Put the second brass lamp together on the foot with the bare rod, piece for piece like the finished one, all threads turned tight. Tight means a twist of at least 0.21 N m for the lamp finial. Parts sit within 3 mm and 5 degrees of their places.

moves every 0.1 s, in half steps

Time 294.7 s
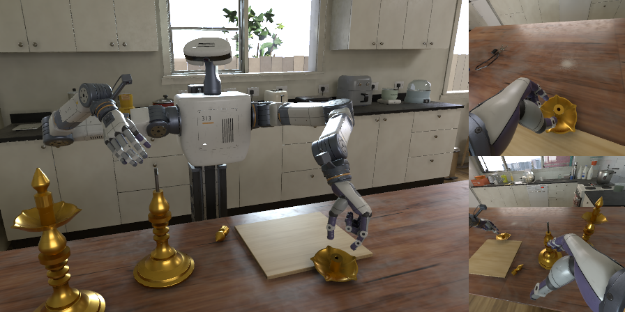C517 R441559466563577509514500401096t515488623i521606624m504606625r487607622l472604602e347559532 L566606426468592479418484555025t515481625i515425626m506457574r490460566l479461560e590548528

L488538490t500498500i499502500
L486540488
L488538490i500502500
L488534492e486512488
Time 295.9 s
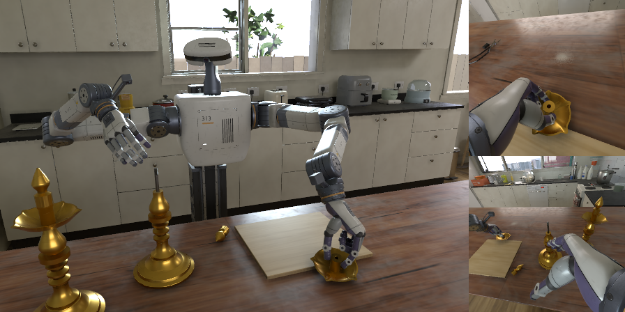C517 R441559466563577509514500401096t515488623i521606624m504606625r487607622l472604602e347559532 L563616423468592479418484555013t515473625i515433626m506457574r490460566l479461560e586553524

Lt500495500i500506500
Lt500498499i500503499
Lt501490496i502511496m500500498r500500498l500500499
Lt502480493i503520493m500500497r500500497l501500497
L500500500t502475491i504525490m500500497r500500497
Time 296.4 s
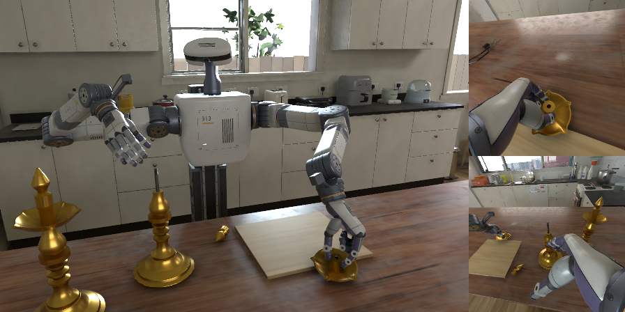C517 R441559466563577509514500401096t515488623i521606624m504606625r487607622l472604602e347559532 L563617423468592479418484555010t515471624i516435625m506456573r490460564l479461559e586553524

Li504524491m500500497r500500497l501499497
Lm500500497r500500497l501500497
Lm500500497r500500497l500500498
Lt503477492m500500497r500500497l500500498
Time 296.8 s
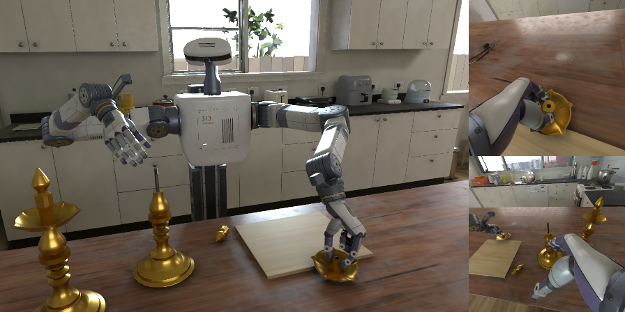C517 R441559466563577509514500401096t515488623i521606624m504606625r487607622l472604602e347559532 L563617423468592479418484555009t514470624i518436626m507456569r490460561l479461555e586553524

hold
Lt504477492m500500497r500499497l500499498
hold
Lt505477492m500500497l500499498
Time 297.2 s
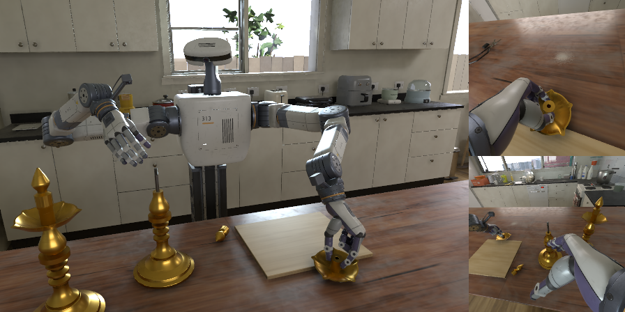C517 R441559466563577509514500401096t515488623i521606624m504606625r487607622l472604602e347559532 L563617423467592479418484555009t514470624i518436626m507456565r491459557l479459552e586553524

Lr499499499
hold
Lt505477492m500499499r499499499l500499499
L500492502
L500482500500502502500
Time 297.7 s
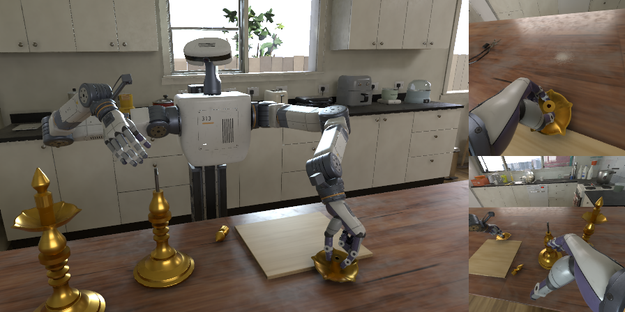C517 R441559466563577509514500401096t515488623i521606624m504606625r487607622l472604602e347559532 L563617423468592479418484555009t515470624i518436626m507456563r490458556l478458551e586553524

L500460500498506502500
L498440500496510501500
L480418503494516501500
L458408503494520501500e503458508
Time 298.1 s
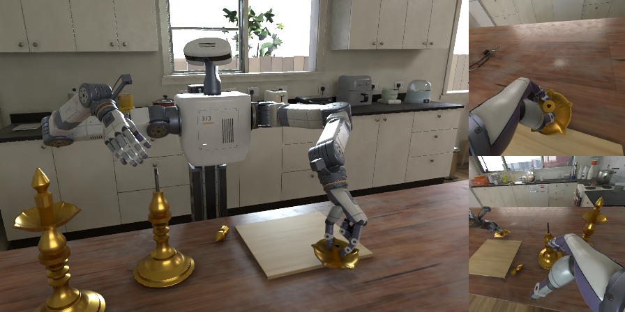C517 R441559466563577509514500401096t515488623i521606624m504606625r487607622l472604602e347559532 L562606423465591479422484561010t515470624i518436626m507455563r490458556l478458551e588549526

L434410503494522503500t505477492r500499500e494456503
L417418504494522503500e485460495
L409426504494520503500e480470491
L409426504494520501500e476468490
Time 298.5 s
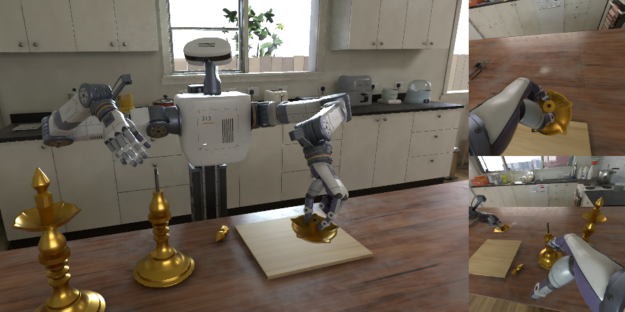C517 R441560466563577509514500401096t515488623i521606624m504606625r487607622l472604602e347559532 L546590423461590481432486572010t516470624i518436626m507455563r490457556l478458551e586542526

L410426505494520501500e474468490
L410424505494522503500t505476492e469468487
L408426506494522503500e465468486
L409426504494520503500
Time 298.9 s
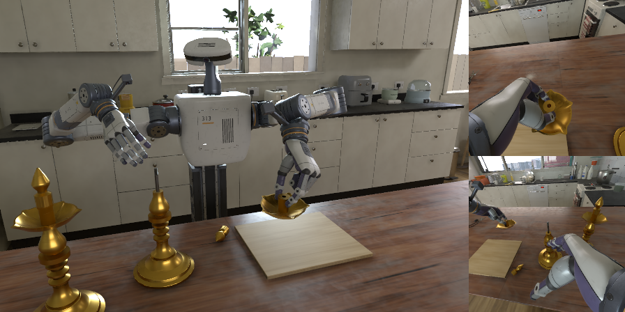C517 R441559466563577509514500401096t515488623i521606624m504606625r487607622l472604602e347559532 L528576424457589483444488582010t517470624i518435626m507455563r490457556l478458551e580535523

L409426504494520501500
L409426504494520503500
L410426505494522503500
L410426505494522503500
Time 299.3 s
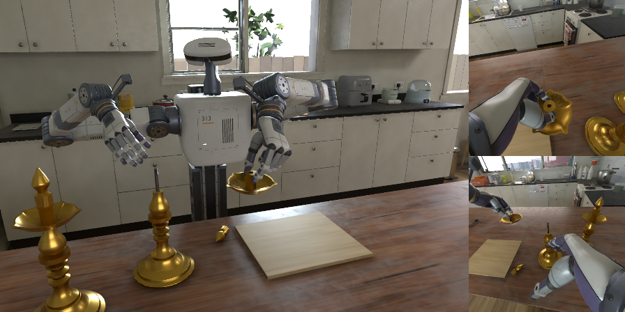C517 R441559466563577509514500401096t515488623i521606624m504606625r487607622l472604602e347559532 L510561425454588486456491589010t517470624i518435626m507455563r490457556l478458551e571531520

L409426504494520501500e443470488
L407426504492520501500e439470488
L405430504492520503500e435474489
L401440505494522503500e431482490
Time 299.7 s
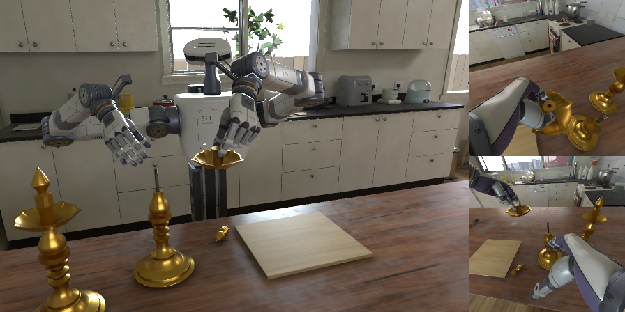C517 R441560466563577509514500401096t515488623i521606624m504606625r487607622l472604602e347559532 L492547426451587489469494595010t517470624i518435626m507455563r490457556l478458551e559525517

L395462506494522503500
L391486505492522503500
L393508504492520503500
L401518505494518503500
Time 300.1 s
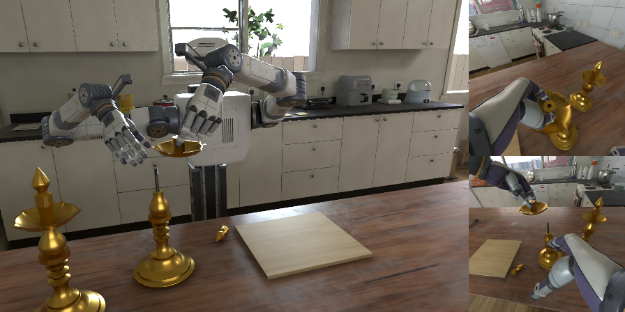C517 R441559466563577509514500401096t515488623i521606624m504606625r487607622l472604602e347559532 L473543427449586493482497598010t517470624i518435626m507455563r490457556l478458551e545526514

L424520505496514501500
L446514503496510501500t505477491
L472506503
L490502502
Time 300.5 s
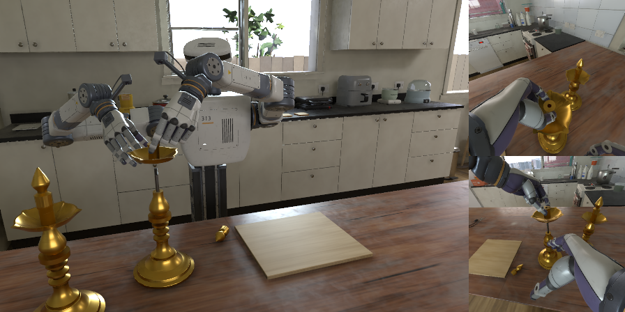C517 R441559466563577509514500401096t515488623i521606624m504606625r487607622l472604602e347559532 L458547427448585496491500600010t519470624i518435626m507455563r490457556l478458551e537528513

hold
hold
hold
L502502502500500498500
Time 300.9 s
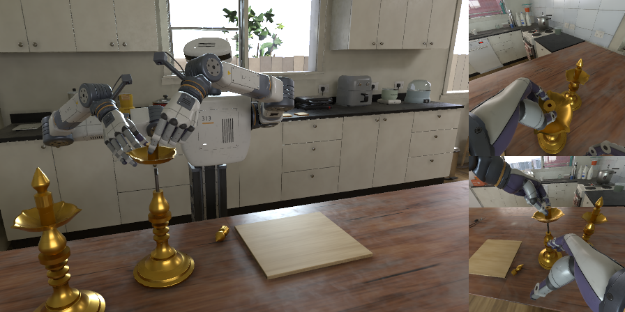C517 R441559466563577509514500401096t515488623i521606624m504606625r487607622l472604602e347559532 L458547427448585495491500600010t519470624i518435626m507455563r490457556l478458551e537528513

L502506502499502494500t502477492e498494502
L504510501497500492500e500492502
L502508502497500492500e500494502
L503508504e502498500
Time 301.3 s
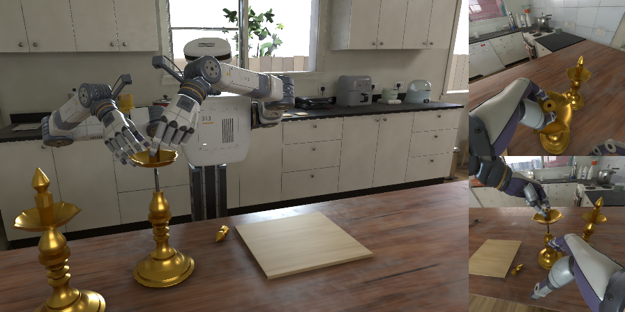C517 R441559466563577509514500401096t515488623i521606624m504606625r487607622l472604602e347559532 L459549427451587494491502600010t519470624i518436626m507455563r490457556l478458551e537528513

L502506502
L500506502
L500506500
L500508500
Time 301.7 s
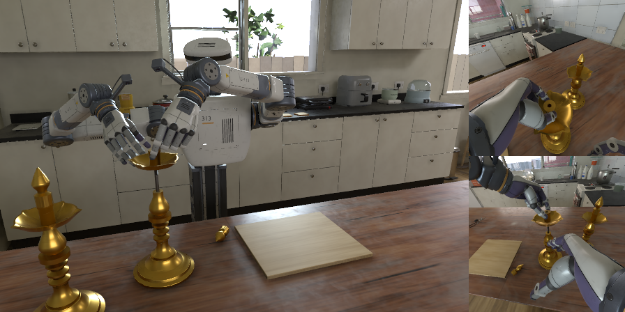C517 R441559466563577509514500401096t515488623i521606624m504606625r487607622l472604602e347559532 L459550427452588494492502600010t519470624i518436626m507455563r490457556l478458551e537528513

L500508500
L500504502
Lt501477492i502525490
hold
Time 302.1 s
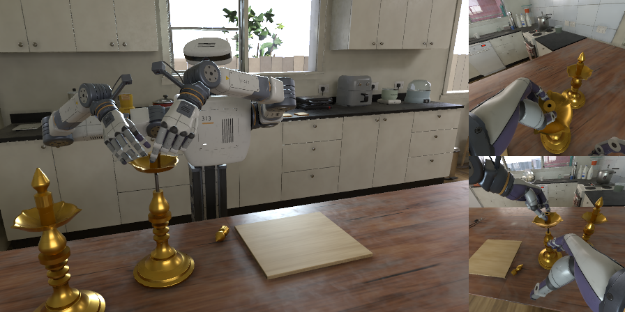C517 R441559466563577509514500401096t515488623i521606624m504606625r487607622l472604602e347559532 L459552427452588494492502600010t519470624i518436626m507455563r490457556l478458551e538529513

hold
L500518500
L500538500
L502554500
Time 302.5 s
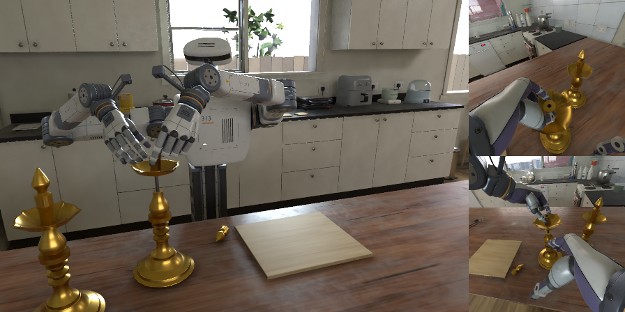C517 R441559466563577509514500401096t515488623i521606624m504606625r487607622l472604602e347559532 L459554428452588494492502600010t517470624i520436626m507455563r490457556l478458551e539530512

L502552500
L500542500t505477492
L500530500t503482494i499521492e506506499
Lt501494498i499507498
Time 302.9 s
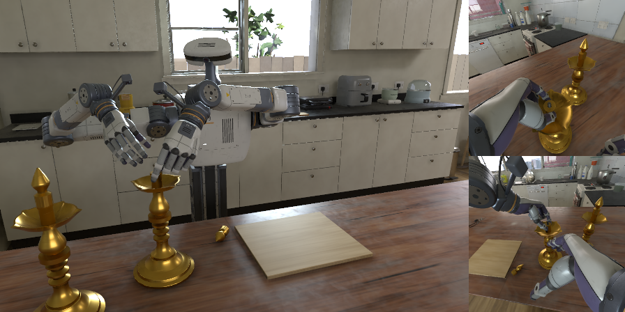C517 R441559466563577509514500401096t515488623i521606624m504606625r487607622l472604602e347559532 L459564427452588494492502600010t518470624i519436626m507455563r490457556l478458551e541534511

Lt499501500i501499500
Lt499503500i503497500
Lt499504500i502495500
Lt498510500i499490500m500501505r500501502l500502504
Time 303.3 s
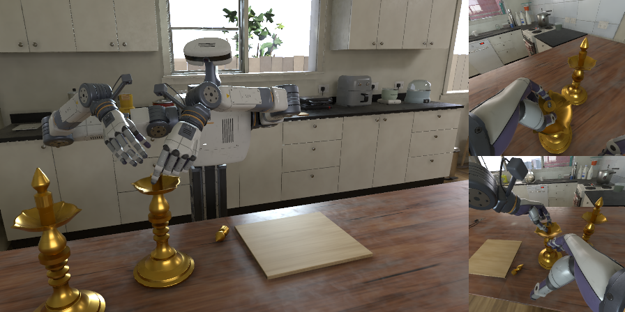C517 R441559466563577509514500401096t515488623i521606624m504606625r487607622l472604602e347559532 L459564427452588494492502600015t517474624i520432626m507455563r490457556l478458551e541534511

Li497492500m500500506r500502506l500501503
Lt499505500i496496500m500500506r500501504l501502506
Lt499501500m500500506l501500503
Li498501500m500501505r500500502l500500503
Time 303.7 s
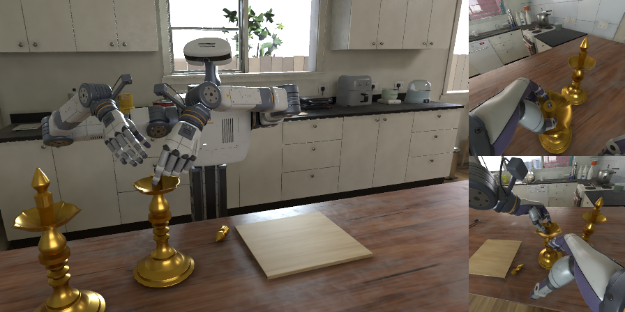C517 R441559466563577509514500401096t515488623i521606624m504606625r487607622l472604602e347559532 L459564427452588494492502600026t516481624i516425626m507456571r490459561l478460556e541534511

Ll500500502
L500502500r500500502
Lr500500502
Lr500500502l501500501
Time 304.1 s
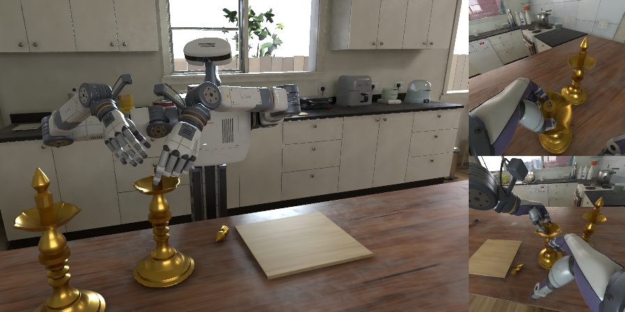C517 R441559466563577509514500401096t515488623i521606624m504606625r487607622l472604602e347559532 L459565428452588494492502600025t515481624i515426626m507457574r490459563l478460558e541534511

Lr500500502
hold
L511490502r500501501l500501501
L529472505r500501501
L552458509500502500500t500502500i500498500
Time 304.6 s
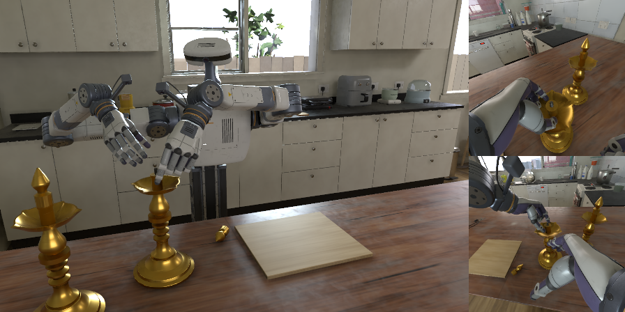C517 R440559466563577509514500401096t515488623i521606624m504606625r487607622l472604602e347559532 L461563428452588494492502600025t515481624i515426626m507457574r490460566l479461560e543533512

L568454517500506500500
L565466523498514498500t500501500
L547490526495526495500
L529514527495536495500
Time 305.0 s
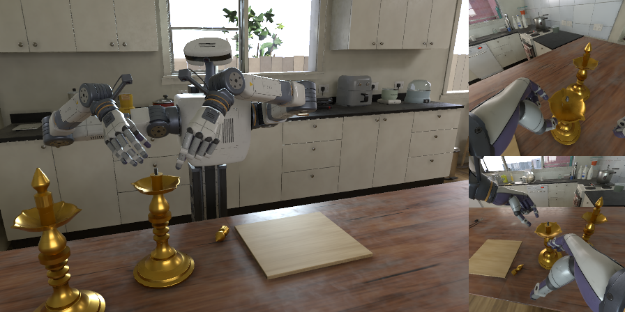C517 R441559466563577509514500401096t515488623i521606624m504606625r487607622l472604602e347559532 L473556432453588497501504600027t515483624i515424626m507457574r490460566l478461560e556532514

L521526529495540495500e545530504
L520530531495542495500
L520532533493540493500
L520532535493540495500
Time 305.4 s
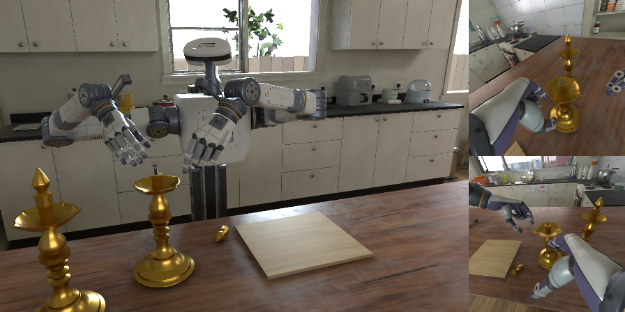C517 R441559466563577509514500401096t515488623i521606624m504606625r487607622l472604602e347559532 L477562439457590506528508596027t515483624i515424626m507457574r490460566l478461560e564539515

L520532535493540495500
L518532533495540495500
L518534531495540493500
L515534530495540495500
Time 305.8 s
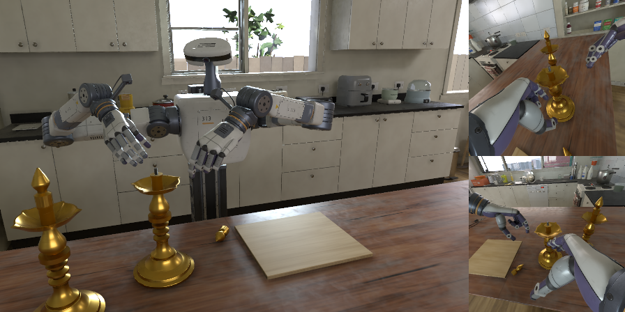C517 R441559466563577509514500401096t515488623i521606624m504606625r487607622l472604602e347559532 L481568446463592512553510584027t515483624i515424626m507457574r490460566l478461560e570547516

L517536529493540495500
L515538528493540495500e511530502
L515538526495540493500
L513538526495540493500
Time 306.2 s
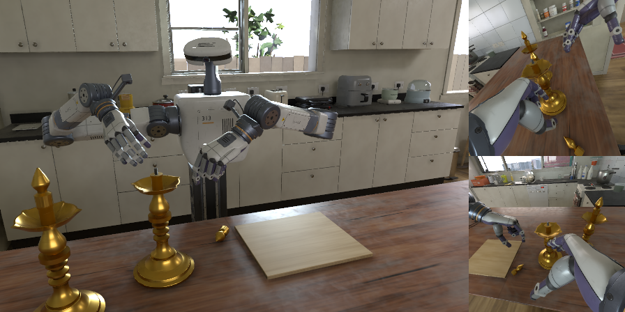C517 R441559466563577509514500401096t515488623i521606624m504606625r487607622l472604602e347559532 L485576452471594517575511566027t515483624i515424626m507457574r490460566l478461560e572553516

L510540525493540495500
L510542523493540495500
L512544520495540493500
L510544521495540493500
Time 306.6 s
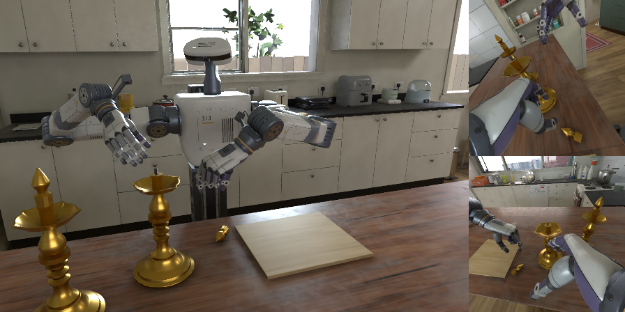C517 R441559466563577509514500401096t515488623i521606624m504606625r487607622l472604602e347559532 L487584456480596520590510542027t515483624i515424626m507457574r490460566l478461560e570560515

L509546519493540495500
L507546519493540495500
L507546517495540493500
L507548517495540493500
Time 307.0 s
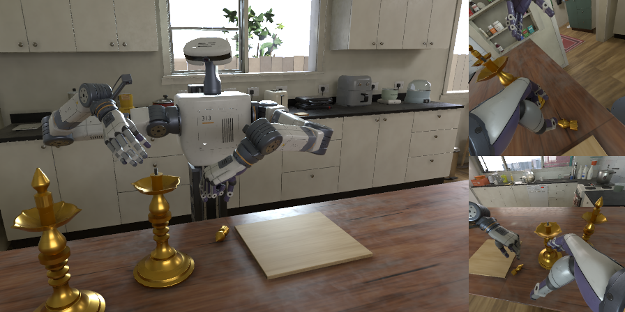C517 R441559466563577509514500401096t515488623i521606624m504606625r487607622l472604602e347559532 L489593460489598519598508516027t515483624i515424626m507457574r490460566l478461560e567565514

L507550515495540493500e479510494
L507550517493540495500
L507548517493540495500
L509546517493538493500
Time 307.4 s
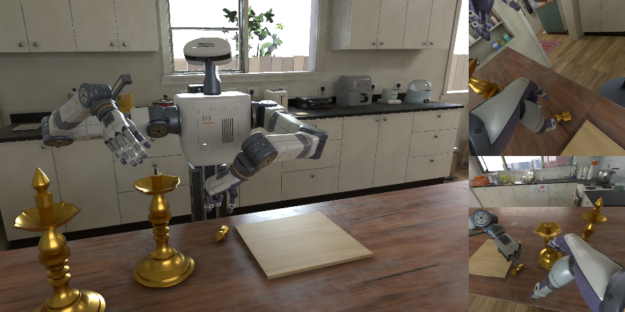C517 R441559466563577509514500401096t515488623i521606624m504606625r487607622l472604602e347559532 L491603463498599517599504488027t515483624i515424626m507457574r490460566l478461560e563568513

L507544515495536493500
L504534511497528494500
hold
hold
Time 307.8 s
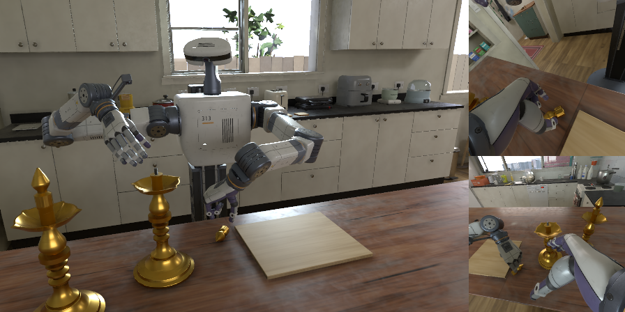C517 R441559466563577509514500401096t515488623i521606624m504606625r487607622l472604602e347559532 L492610466504599514595500469027t515483624i515424626m507457574r490460566l478461560e560570512

L502500500
hold
L502504500
L502518502
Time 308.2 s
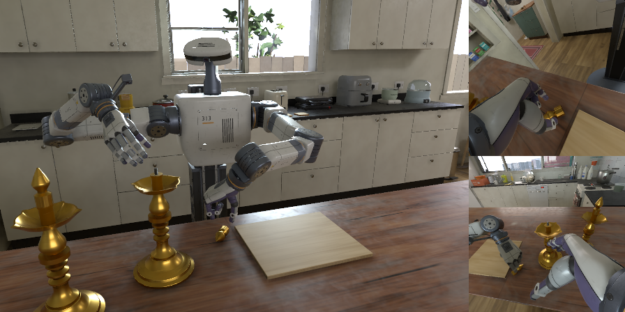C517 R441559466563577509514500401096t515488623i521606624m504606625r487607622l472604602e347559532 L492610465505599514595500469027t515483624i515424626m507457574r490460566l478461560e560570512

L503534504500502500500t500499500i500502500
L503542506t500493499i500507499r500500499l500499499
L503542506t500499500i500502500r500499500
L503538504t500499500r500500501l501500500
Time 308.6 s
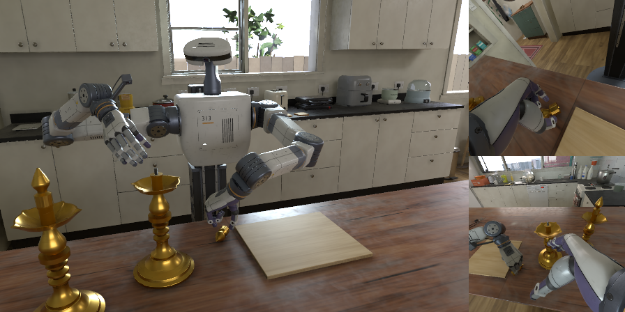C517 R441559466563577509514500401096t515488623i521606624m504606625r487607622l472604602e347559532 L493617466505599514595500469021t515479624i515428625m507457574r490460565l478461559e560574513

L501532504r500500501
L500520502e505504503
hold
L500500500
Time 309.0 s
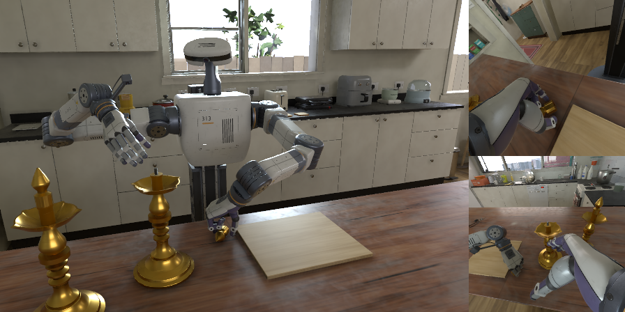C517 R441559466563577509514500401096t515488623i521606624m504606625r487607622l472604602e347559532 L493622467505599514595500469023t515480624i515426626m507457574r490460566l479461560e561576514

Lt500495500i500506500
hold
Li500506499
Lt500496500i500506499
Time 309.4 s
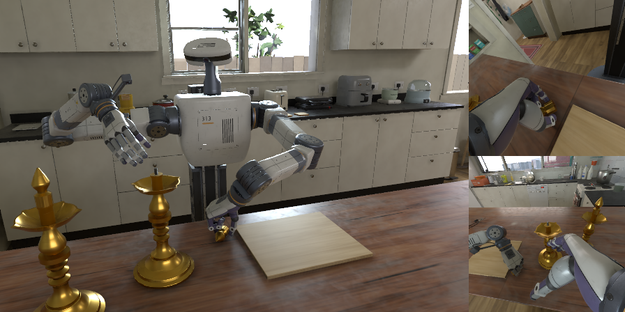C517 R441559466563577509514500401096t515488623i521606624m504606625r487607622l472604602e347559532 L493622467505599514595500469016t515475624i515432626m507457574r490460566l479461560e561576514

Li500505500
Lt500497500
Lt500501500i500499500
Lt500491498i501510497m500500499r500500499l500500499
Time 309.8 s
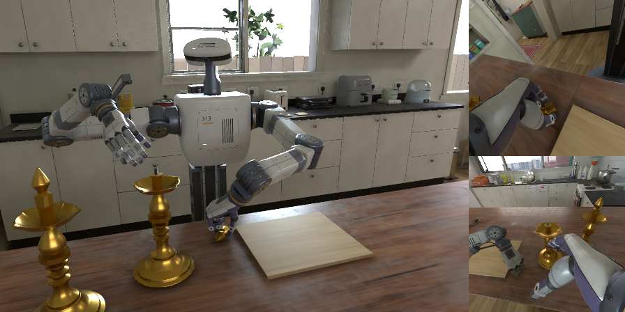C517 R441559466563577509514500401096t515488623i521606624m504606625r487607622l472604602e347559532 L493622467505599514595500469013t515473624i515434626m507457574r490460566l479461560e561576514

Lt502480494i503520493m500500497r500500497l500500497
Lt503472490i505526489
Lm500500497r500500497l501500497
Li500526489m500500497r500500497l501499497
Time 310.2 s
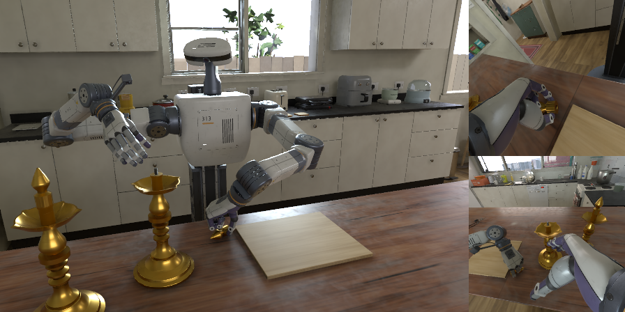C517 R441559466563577509514500401096t515488623i521606624m504606625r487607622l472604602e347559532 L493622467505599514595500469006t511469623i531440624m507457571r490460563l479461557e561576514

Lt508476491i489524489m500500497
Lt514478492m500500497r500500497l500500498
Lt514475491i502526489m500500497r500500497l500500498
hold
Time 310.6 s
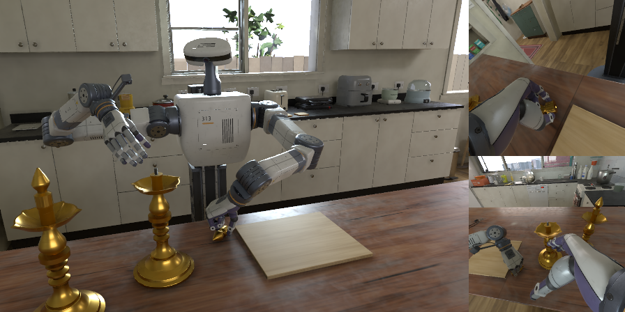C517 R441559466563577509514500401096t515488623i521606624m504606625r487607622l472604602e347559532 L493622467505599514595500469009t515471624i521437625m507457567r490460560l479460554e561576514

Li499527488m500500497r500499498l500499498
hold
hold
Li503525490m500499499r500499499l500499499
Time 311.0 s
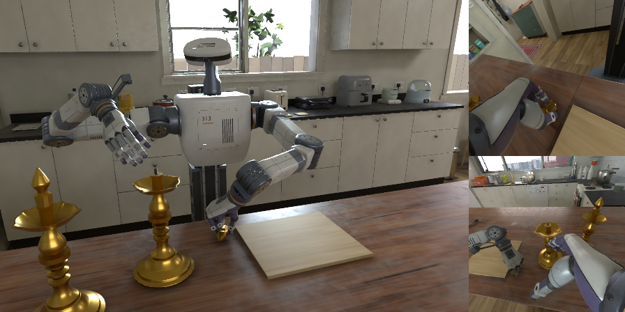C517 R441559466563577509514500401096t515488623i521606624m504606625r487607622l472604602e347559532 L493622467505599514595500469009t520471624i515437625m507457564r490459558l479459552e561576514

hold
Lt500473490i502526489m500499499r500499499l500499499
L498498500i494528487m500499499r499499499
L498496500t505474490i497528487
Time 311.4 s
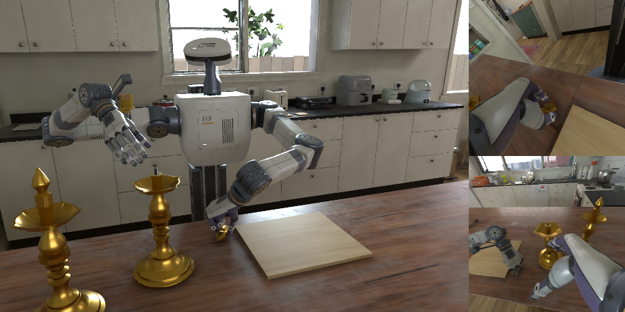C517 R441559466563577509514500401096t515488623i521606624m504606625r487607622l472604602e347559532 L493622467505599514595500469010t519471624i515437625m507455563r490458557l478458551e561576514

L500490500i505525490r499499499
L500482500
L500474500
L500470500t501474490i498527488
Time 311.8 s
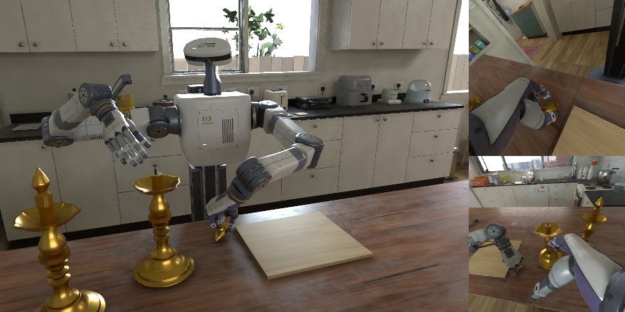C517 R441559466563577509514500401096t515488623i521606624m504606625r487607622l472604602e347559532 L493619467505599514595500469010t519471624i524437626m507455562r489457556l478458551e561574513

L500474500i496528487
L500484500t504474490i500527488
Lt502474490i505525490
hold
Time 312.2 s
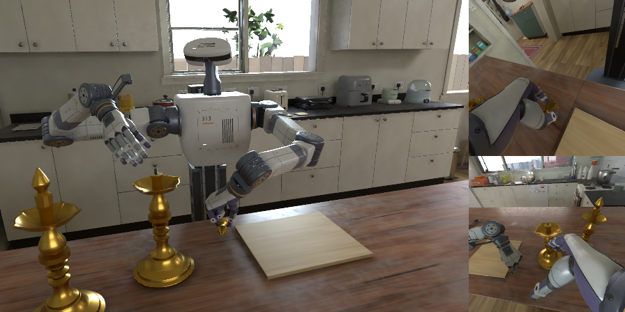C517 R441559466563577509514500401096t515488623i521606624m504606625r487607622l472604602e347559532 L493616467505599514595500469010t522471624i516437625m507455562r489457556l478458551e561573513

L500498500t499474490
Lt501475491i495527488
Lt505477492
L500496500t509479493i494524490
